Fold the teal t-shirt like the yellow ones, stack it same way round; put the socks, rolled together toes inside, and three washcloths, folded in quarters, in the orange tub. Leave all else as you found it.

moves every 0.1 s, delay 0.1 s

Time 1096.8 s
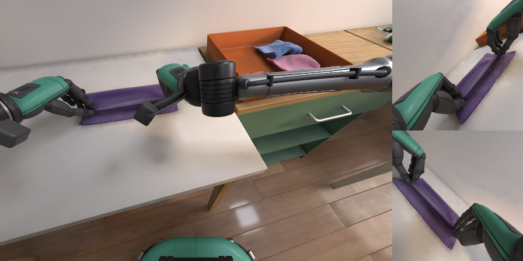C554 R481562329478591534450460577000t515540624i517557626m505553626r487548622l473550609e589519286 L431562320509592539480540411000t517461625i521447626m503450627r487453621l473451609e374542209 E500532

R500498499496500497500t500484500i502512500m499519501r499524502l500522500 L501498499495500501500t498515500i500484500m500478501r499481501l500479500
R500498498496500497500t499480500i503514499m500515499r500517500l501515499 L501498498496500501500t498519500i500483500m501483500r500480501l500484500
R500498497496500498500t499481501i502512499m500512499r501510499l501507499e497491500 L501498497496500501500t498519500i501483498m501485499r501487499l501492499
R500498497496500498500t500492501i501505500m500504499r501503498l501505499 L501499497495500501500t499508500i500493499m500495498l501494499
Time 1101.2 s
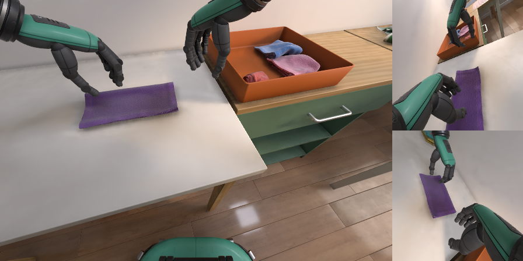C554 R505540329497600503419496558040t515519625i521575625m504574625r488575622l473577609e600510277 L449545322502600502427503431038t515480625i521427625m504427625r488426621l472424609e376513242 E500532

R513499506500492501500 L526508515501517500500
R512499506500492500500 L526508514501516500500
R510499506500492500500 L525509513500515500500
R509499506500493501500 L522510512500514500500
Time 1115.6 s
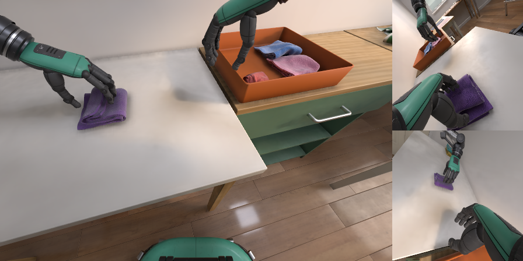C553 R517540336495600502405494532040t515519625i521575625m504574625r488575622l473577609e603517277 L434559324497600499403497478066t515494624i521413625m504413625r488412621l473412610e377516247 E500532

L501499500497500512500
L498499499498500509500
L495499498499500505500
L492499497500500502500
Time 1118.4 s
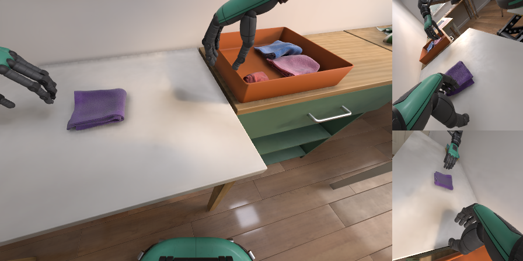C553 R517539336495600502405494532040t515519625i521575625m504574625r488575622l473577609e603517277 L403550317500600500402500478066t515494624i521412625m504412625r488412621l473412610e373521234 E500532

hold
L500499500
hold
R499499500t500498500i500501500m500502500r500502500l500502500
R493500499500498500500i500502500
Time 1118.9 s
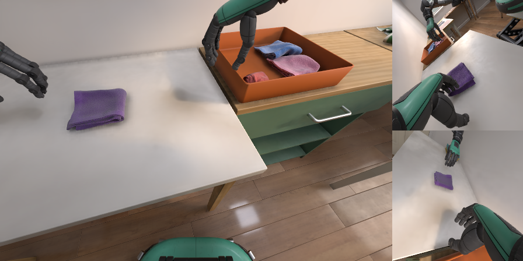C553 R517540336495600502405494532040t515519625i521575625m504574625r488575622l473577609e603517277 L402547316500600500402500478066t515494624i521412625m504412625r488412621l473412610e373520235 E500532

R485500498500495501500
R479501497500494502500
R477501497500494502500
R475502497501493502500
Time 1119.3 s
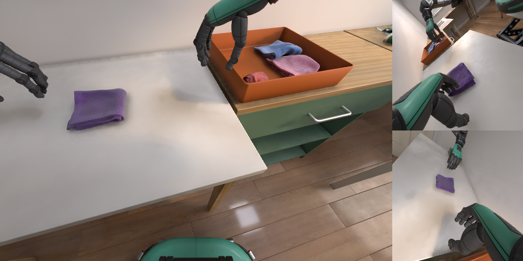C553 R511540335493600501404493526043t515518625i521576625m504576625r488577622l473579609e600517279 L402547316500600500402500478066t515494624i521412625m504412625r488412621l473412610e373520235 E500532

R472502497501492502500
R470503497501491502500e481501512
R468504496501490503500e479501512
R467504496500490503500
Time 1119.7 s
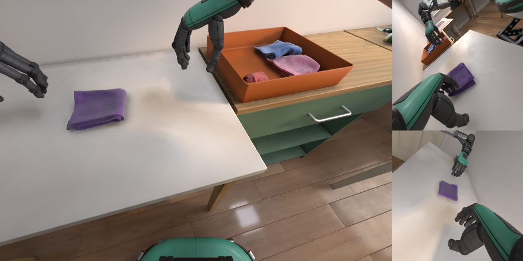C554 R499541334490600501402490514044t515518625i521576625m504576625r488577622l473579609e592518284 L402547316500600500402500478066t515494624i521412625m504412625r488412621l473412610e373520235 E500532

R467504496500490503500
R466505496501491503500
R464506496500492503500
R463506496500493503500e472503509
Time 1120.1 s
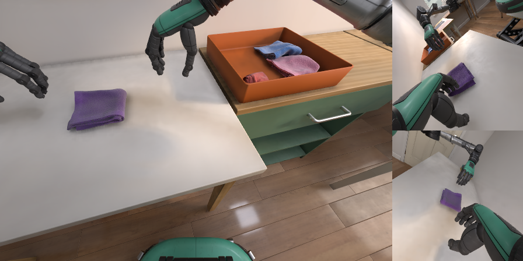C553 R485543332486599500401486500044t515518625i521576625m504576625r488577622l473579609e581521290 L402547316500600500402500478066t515494624i521412625m504412625r488412621l473412610e373520235 E500532

R463506496500493503500e471503508
R464507496500493504500e471505507
R465509497500494504500
R468509497500494503500
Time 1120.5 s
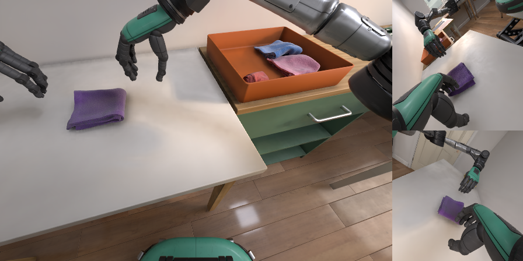C554 R468546330482598497402481489044t515518625i521576625m504576625r488577622l473579609e568522293 L402547316500600500402500478066t515494624i521412625m504412625r488412621l473412610e373520235 E500532

R470509497500494503500
R474510497500494503500
R478512496500495503500
R482514497
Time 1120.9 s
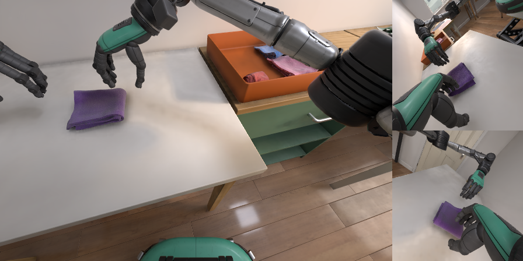C554 R455550329478597495405477480044t515518625i521576625m504576625r488577622l473579609e556526295 L402547316500600500402500478066t515494624i521412625m504412625r488412621l473412610e373520235 E500532

R485517498500499501500
R487518498500499501500e491507499
R490516498500499501500e494506499
R495509499e497504499
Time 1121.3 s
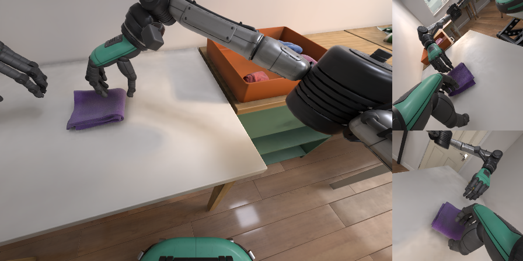C554 R449556328476597494406475478044t515518625i521576625m504576625r488577622l473579609e550529294 L402547316500600500402500478066t515494624i521412625m504412625r488412621l473412610e373520235 E500532

Re500502499
R500499499
R500500499
hold
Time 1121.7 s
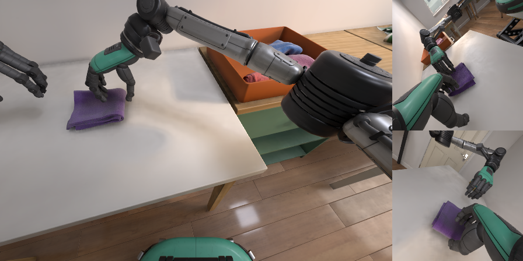C554 R447559328476597494406475477044t515518625i521576625m504576625r488577622l473579609e549530294 L402547316500600500402500478066t515494624i521412625m504412625r488412621l473412610e373520235 E500532

R500503500
R500505500
R501506500
R501505500
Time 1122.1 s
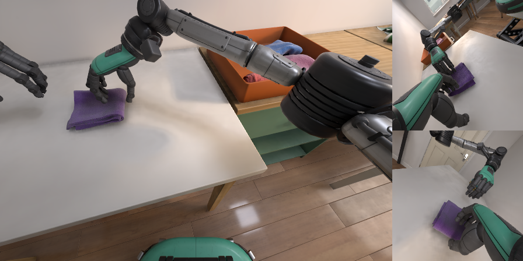C554 R446561328476597494406475477044t515518625i521576625m504576625r488577622l473579609e549531294 L402547316500600500402500478066t515494624i521412625m504412625r488412621l473412610e373520235 E500532

R500504500
R500503500
R500502499
hold
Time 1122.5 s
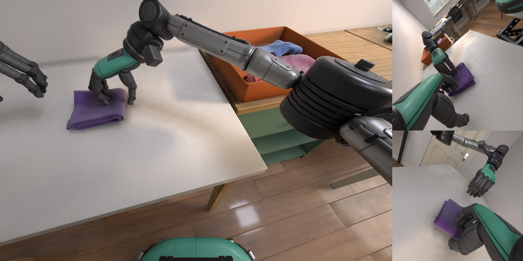C554 R447563328475597494406475477044t515518625i521576625m504576625r488577622l473579609e549532294 L402547316500600500402500478066t515494624i521412625m504412625r488412621l473412610e373520235 E500532

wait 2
R500500500
R500501500
R500502500
R499502499
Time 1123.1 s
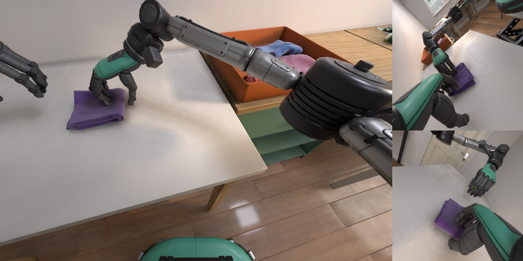C554 R447563328475597494406475477044t515518625i521576625m504576625r488577622l473579609e549532294 L402547316500600500402500478066t515494624i521412625m504412625r488412621l473412610e373520235 E500532

R499502499
R499502499
R500503500
hold
hold
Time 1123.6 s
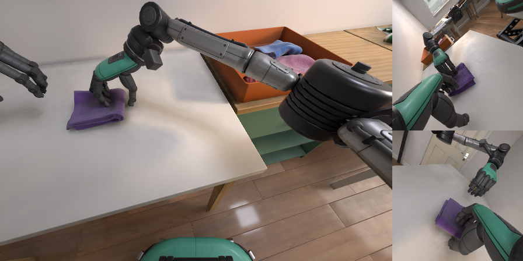C553 R446564328476597494406475477043t515518625i521576625m504576625r488577622l473579609e549533294 L402547316500600500402500478066t515494624i521412625m504412625r488412621l473412610e373520235 E500532

hold
Rt501499499
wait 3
R500500500500500501500t500501501i500497500m500498500r500497500l500497500
R500501499t500504501i500495500m500495500r500495500l500495500
R500502499500500502500i500495500r500495500l500495500
R501502500499500503500t500505500i500495500m500495500r500495500l500495500
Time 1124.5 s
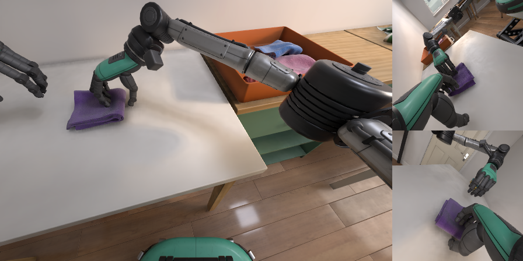C554 R446564328475597494406474477043t515518624i521575625m504575625r488575622l473577609e549533294 L402547316500600500402500478066t515494624i521412625m504412625r488412621l473412610e373520235 E500532

R501502501499500503500t500504500i500495500m500495500r500495500l500495500
R501502501499501503500t500504500i500495500m500495500r500495500l500495500
R501502500499500504500t500504500i500494500m500495500r500495500l500495500
R502502500499500505500t500504500i500494500m500495500r500495500l500495500
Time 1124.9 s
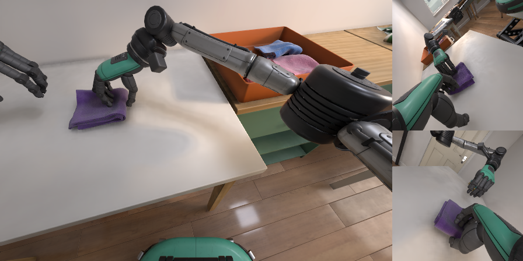C554 R446564328471596493407471477032t515523624i521570626m504570625r488569622l473571609e551535294 L402547316500600500402500478066t515494624i521412625m504412625r488412621l473412610e373520235 E500532

R502502500499500505500t500504500i500494500m500495500r500495500l500495500
R502503500498500505500t500504500i500493500m500495500r500495500l500495500
R501503500498500506500t500505500i500493499m500494500r500495500l500495500
R501503500498500507500t500505500i500492499m500494499r500494500l500495500
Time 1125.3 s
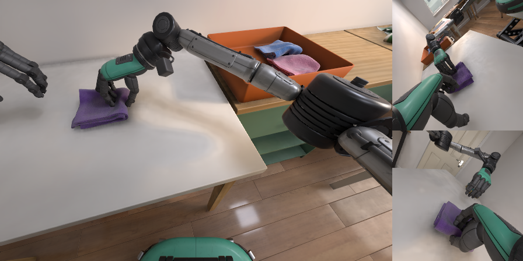C554 R447564328464593492410463478022t515527624i521564626m504564626r488563622l473564609e553539294 L402547316500600500402500478066t515494624i521412625m504412625r488412621l473412610e373520235 E500532

R501503500498500507500t500505500i500491499m500493499r500494500l500495500
R501504500498500507500t500506499m500493499r500494500l500495500
R501504500498500505500t500501499i500495499r500494499l500495500
R500504500499500503500i500497498m500493499r500493499l500495500
